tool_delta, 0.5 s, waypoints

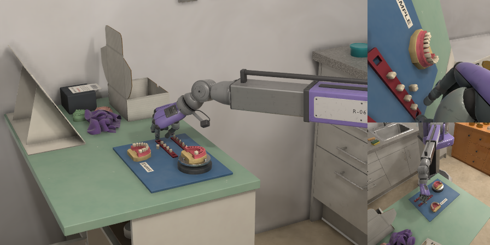R -87 771 1832, -18 82 54, -95 0 -32, 4, tips 15 31 122, 16 63 122, 6 36 87, -8 31 78, -18 32 70. Base. Camera 812, -1 37 93, 100 2 0

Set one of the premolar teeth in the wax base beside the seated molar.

R504501506500500500501t500500500i500502500m500500500r500500500l501500500 B500500500
